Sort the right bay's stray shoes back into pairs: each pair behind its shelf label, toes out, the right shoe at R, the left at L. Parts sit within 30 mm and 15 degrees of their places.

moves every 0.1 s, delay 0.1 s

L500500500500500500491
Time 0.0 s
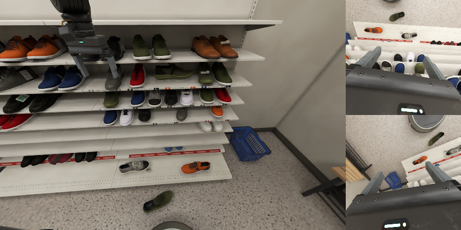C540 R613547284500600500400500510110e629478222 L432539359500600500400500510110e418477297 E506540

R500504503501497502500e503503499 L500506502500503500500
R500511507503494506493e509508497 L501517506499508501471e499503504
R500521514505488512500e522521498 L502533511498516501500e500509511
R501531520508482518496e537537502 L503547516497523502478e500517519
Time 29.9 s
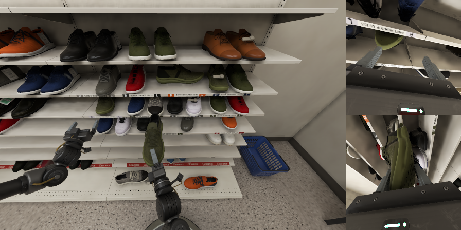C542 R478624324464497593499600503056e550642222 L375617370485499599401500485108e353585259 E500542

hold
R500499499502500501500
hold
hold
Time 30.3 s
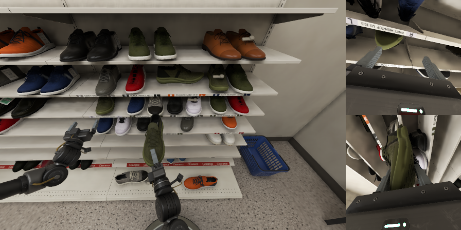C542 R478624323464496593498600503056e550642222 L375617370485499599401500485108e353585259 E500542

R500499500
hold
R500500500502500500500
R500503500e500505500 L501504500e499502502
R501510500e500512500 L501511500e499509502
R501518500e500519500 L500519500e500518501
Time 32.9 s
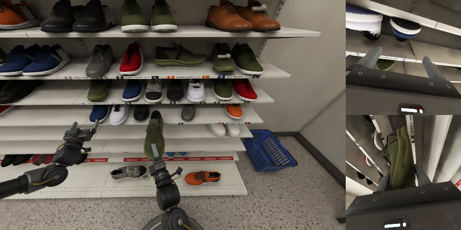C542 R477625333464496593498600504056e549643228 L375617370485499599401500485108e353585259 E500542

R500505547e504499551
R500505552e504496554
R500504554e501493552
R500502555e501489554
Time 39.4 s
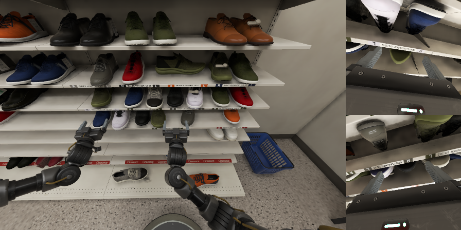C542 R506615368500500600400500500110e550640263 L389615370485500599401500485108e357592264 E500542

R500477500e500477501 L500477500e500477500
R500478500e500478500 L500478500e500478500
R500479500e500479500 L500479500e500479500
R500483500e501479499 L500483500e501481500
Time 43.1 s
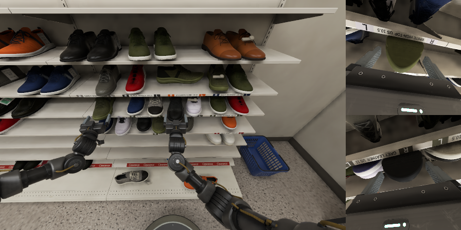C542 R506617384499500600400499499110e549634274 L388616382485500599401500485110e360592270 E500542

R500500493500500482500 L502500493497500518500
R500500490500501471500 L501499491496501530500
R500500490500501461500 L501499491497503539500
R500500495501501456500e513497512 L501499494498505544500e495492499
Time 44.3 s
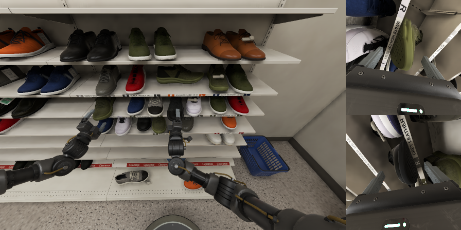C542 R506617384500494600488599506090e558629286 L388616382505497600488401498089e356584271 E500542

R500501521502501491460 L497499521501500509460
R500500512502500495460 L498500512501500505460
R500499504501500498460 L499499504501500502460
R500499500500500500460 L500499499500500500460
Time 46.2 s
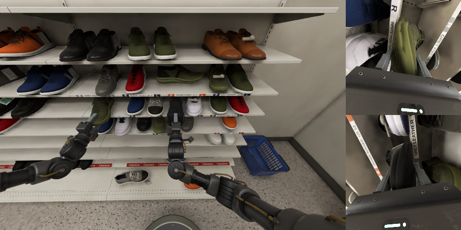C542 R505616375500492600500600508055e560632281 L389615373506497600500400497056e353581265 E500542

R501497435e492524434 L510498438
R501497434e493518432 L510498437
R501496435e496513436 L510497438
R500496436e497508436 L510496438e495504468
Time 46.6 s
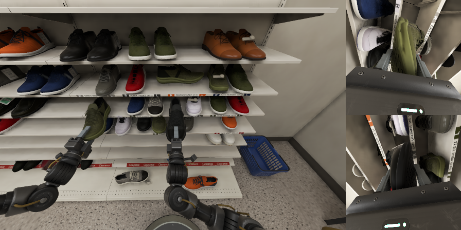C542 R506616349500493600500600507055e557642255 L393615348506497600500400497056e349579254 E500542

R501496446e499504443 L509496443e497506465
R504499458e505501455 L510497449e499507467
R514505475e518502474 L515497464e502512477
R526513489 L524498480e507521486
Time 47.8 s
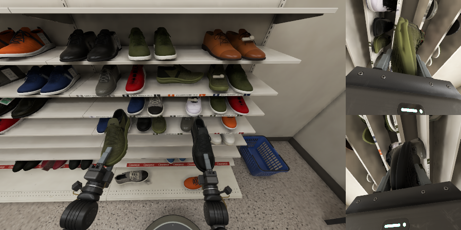C542 R545636324499492600500600508055e599639226 L437614320510497599500400497056e374621228 E500542

R556529501501500500500 L565498500501503500500
R552527500e534481499 L564498500e567533505
R542521500501500500500 L564498501502503500500
R528514500 L563497501502503500500
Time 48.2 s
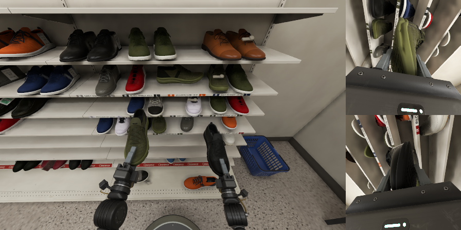C542 R567648325498491600500600509055e616631225 L463614320513497599500400497056e403638228 E500542

R514506500 L563498500
L563498499501502500500e562509504
L561498500501503500500
L558497500
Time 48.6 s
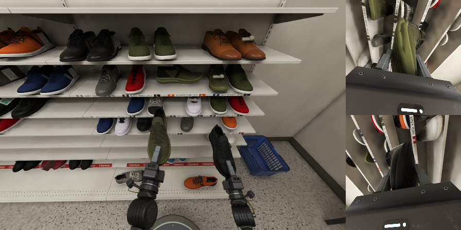C542 R575652325498491600500600509055e620628225 L489613321516496599500400496056e430644229 E500542

L546498500501502500500
L531499499
L515499499
hold
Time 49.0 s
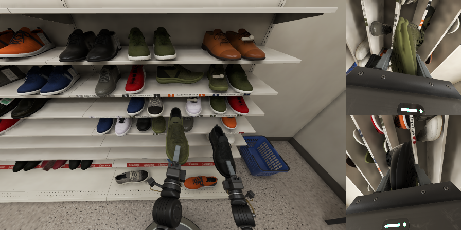C542 R575653325498492600500600508055e619628225 L509613321518497598500400497056e447644230 E500542

R500499500502500500500 L499499500
hold
hold
L499499499502500500500
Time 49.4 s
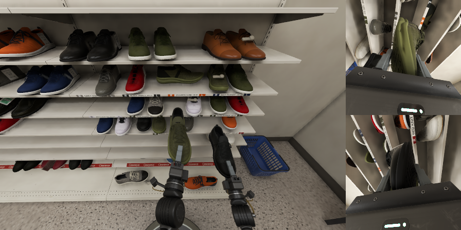C542 R575653325498491600500600509055e620628225 L510613321518497598499400497056e449644230 E500542

hold
R499497499
hold
L500498500502500499500
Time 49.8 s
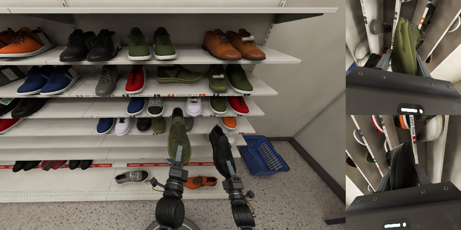C542 R575652325498491600500600509055e620628225 L510613321518496598500400496056e448644230 E500542

hold
hold
hold
R499499508502500500500 L500499510
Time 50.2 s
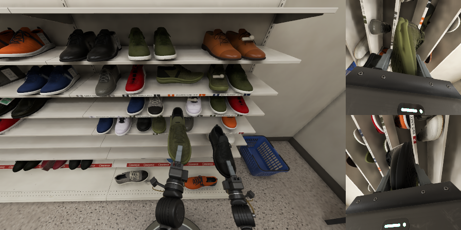C542 R575652324498491600500600509055e620628225 L510613321518496598499400496056e448644231 E500542

R499500518 L500499522502501501500
R499500528502501500500 L500499534e498500533
R499501534 L499500539e498498537
R499501538 L499501541e499496537
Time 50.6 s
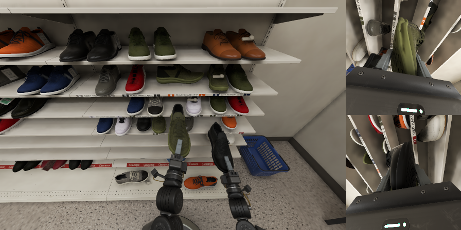C542 R575653335499490600500600510055e617630231 L510613333519495598500400495056e447644242 E500542

R499503540 L499503542e497495535
R499505543 L499505546e496494537
R499505546 L499506549e496492538
R500503548 L498504552e498489540
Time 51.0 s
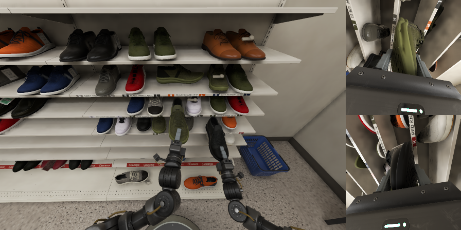C542 R574655350499490600500600510055e613632240 L510615350519495598500400495056e446642253 E500542

R499500549 L498502555e499487540
R499499548 L498500555e501486540
R499498548 L499499555e503484538
R499499542 L499499549e505484533
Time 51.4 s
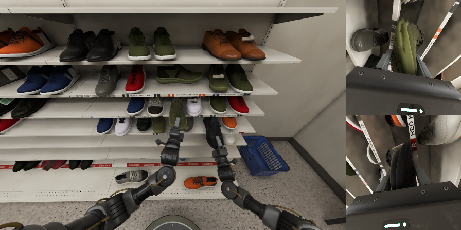C542 R574656370499490600500600510055e607633255 L509616372519495598500400495056e446637269 E500542

R499499535 L499499542e505485528
R499499525 L499499532
R500499518500500499540 L499499523500500500540
R500500510500500499540 L499499512500500500540
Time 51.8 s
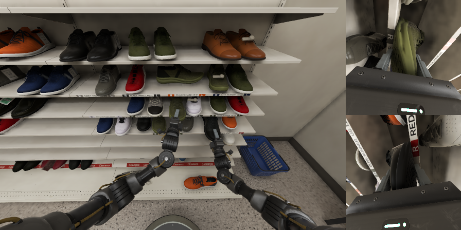C542 R574656384499490600499600510055e600633266 L509617389519495598499400495056e448631281 E500542

R500500503500500500540 L500500503500499500540
R499500500500500500540 L500500500500499500540
R500499500500500500527 L500500499500500500530
R500500500
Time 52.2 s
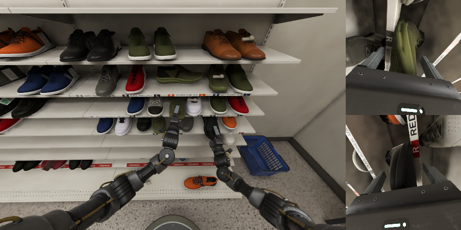C542 R574656386498490600500600510110e599632269 L509616391519495598499400496109e448630283 E500542

hold
hold
R500499501 L500500502
R500499510499500500500 L500500511
R500499520497500500500 L499500522499500500500
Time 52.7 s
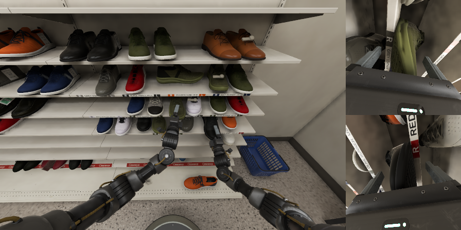C542 R574656386498490600500600510110e599632269 L509617391519495598499400496110e448630283 E500542

R499499529495500500500 L499500530497500501500
R499499533494500500500 L499500534497500501500
R500499530495500500500 L499500531497500501500
R500499522496500500500 L499501523
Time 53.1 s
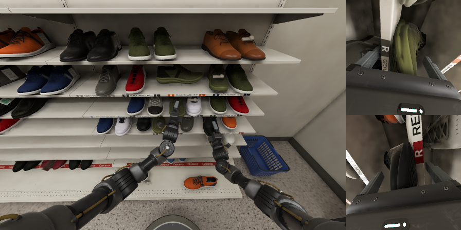C542 R573656397498496600500600504110e596630276 L509616402519498598500400498110e451625290 E500542

R500500501 L498500502
R500499480 L495499480
R500500458 L492500458
R500498446 L489499445
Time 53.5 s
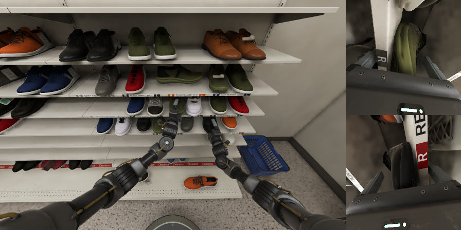C542 R573656398498500600500600500110e597629277 L508617404519500598501400500110e450624291 E500542

R500500441e528505457 L488500438
R501500444 L488500439500500499500
R502500458501500502500 L491500448499500498500
R505500473501500506500 L495500459499500495500
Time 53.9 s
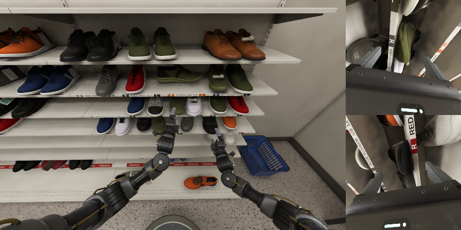C542 R574656376498500600500600500110e608631260 L503617380520500598500400500110e441635276 E500542

R510499487501501515500 L502500475497501488500
R517500496501502523500 L509501489494502480500
R522500500502502529500 L516500497492503473500
R525500500502501532500 L518501499490504468500
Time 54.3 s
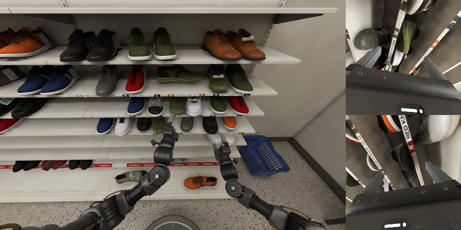C542 R578655369500499600481598501110e611632253 L504617369521502598484401505110e441639267 E500542

R526499500502501534500 L520500499489504466500e512500496
R526500500501502535500 L519501499489504467500
R525500500501502535500 L520500500489504467500
R526500501501502535500 L519500500489504466500
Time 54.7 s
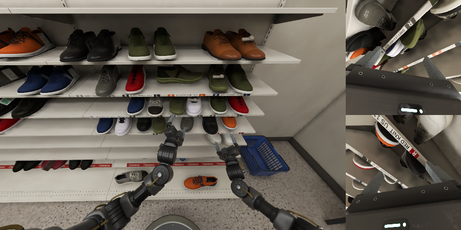C542 R588655369503497600438578504110e613632249 L512617368528504596443421520110e447639265 E500542

R526500500502502534500e504499494 L520499500490504466500
R525500500502502534500 L519500499490504467500
R524500500501502534500 L519499499490505467500e505499502
R523500500501501532500 L518499499490505469500e498497509
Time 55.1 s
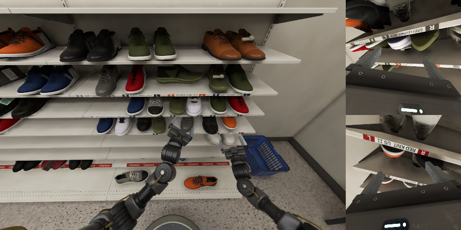C542 R599655369507498600408539507110e614631246 L520617369535503594415460533110e453639262 E500542

R518500500501501525500 L514499500492503475500e495497511
R513500500501501518500 L509500500494502483500
R506500500500501509500 L504500500497501492500
L502500500499501497500
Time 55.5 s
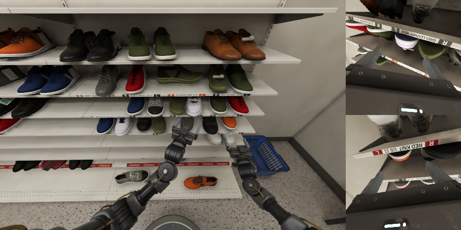C542 R606656369509500600400502509110e615631244 L526617368540500592408497540110e453638265 E500542

R500500500 L500499500
hold
hold
hold
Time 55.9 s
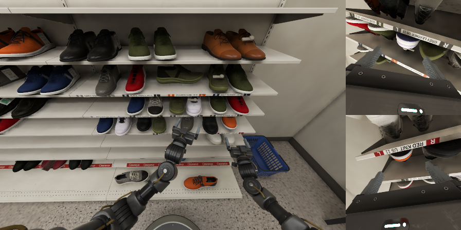C542 R607656369510500600400500510110e615631244 L526617368541500591409500541110e453638265 E500542

hold
hold
R500501500
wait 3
L503500512e500495512
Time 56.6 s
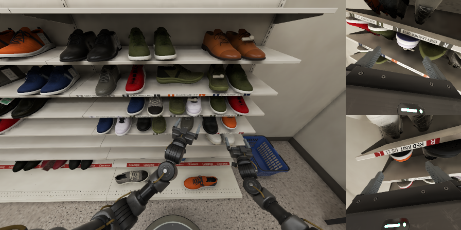C542 R607656369510500600400500510110e615631244 L526617368541500591409500541110e453638265 E500542

L506501525e499489528
L509501540e505483538
L511501547e513479538
L514499545e518477534
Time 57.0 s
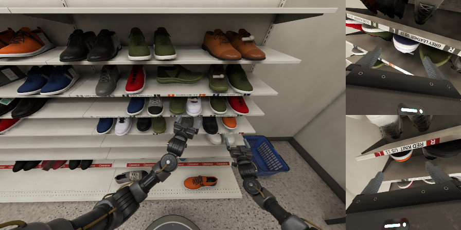C542 R607656369510500600400500510110e615631244 L529617380540500591409500540110e454634274 E500542

L514499536e519479527
L513500529e516481522
L510500524499500500460e511482521
L505500514499500500460e505488514
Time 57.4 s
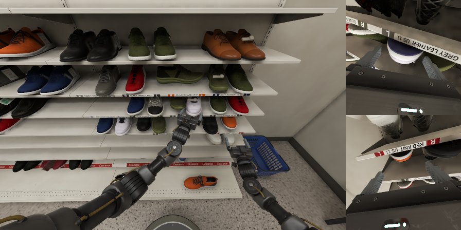C542 R607656369510500600400500510110e615631244 L535617395541499591409500541109e461625286 E500542

R499500501 L500500509500500500460e500494508
L499501506500501500460
L499501502500500500460
L500501499500500500490
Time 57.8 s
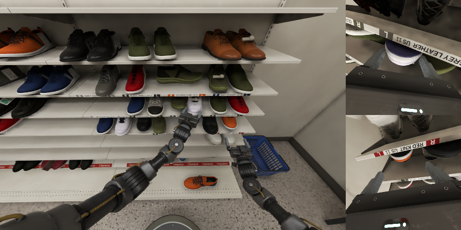C542 R607656369510500600400500510110e615631244 L535617397540500592408500540088e463622289 E500542

L500501498500500500490
L500501492500501500490
L499501484
L499501474
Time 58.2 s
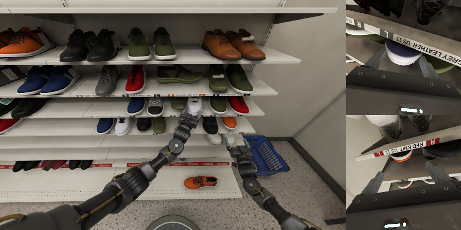C542 R607656369510500600400500510110e615631244 L535617395540499592408500540086e462623289 E500542

L498501469499500501460
L498500472499500500490
L499500479500500500528
L499500489
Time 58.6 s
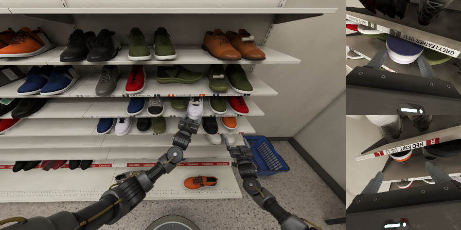C542 R607656369510500600400500510110e615631244 L534617385540500592408500540087e459629282 E500542

hold
hold
L500500500500501501500
L501500497503501508500
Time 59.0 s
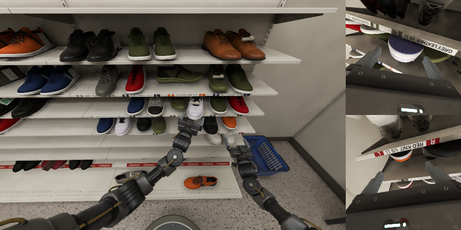C542 R607656369510500600400500510110e615631244 L534617383540500592408500540110e459630280 E500542

L502500495507500516500
L502499493513499527500
L502499493517499535500
L502500495519499540500e486492518
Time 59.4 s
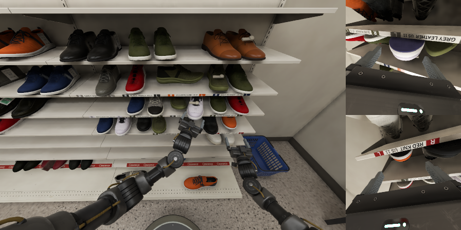C542 R607656369510500600400500510110e615631244 L535617381540499592413469538110e457629281 E500542

R500500500 L500500499520499541500
L500500501521499541500
L500500501521499540500
L501499502519498537500
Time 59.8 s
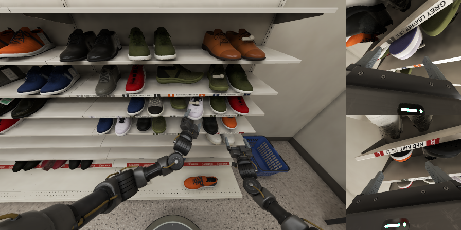C542 R607656369510500600400500510110e615631244 L535617380540496592453413516110e451625290 E500542

L500499505517498532486
L501499512515499524500
L501500520512499517475
L502500523509499511500
